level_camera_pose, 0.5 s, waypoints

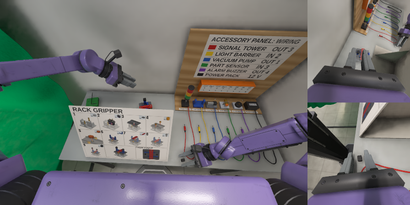R 146 666 87, -69 71 -13, -18 0 98, 33. L -103 452 400, 70 71 12, 18 -1 -98, 20. Base. Head 1 58. Camera 1538, 0 84 54, 100 0 0
R537666272431571487482500598033 L474613350570571512518499402020 B500500500 E500500

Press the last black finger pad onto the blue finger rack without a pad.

R537666272431571487482500598000
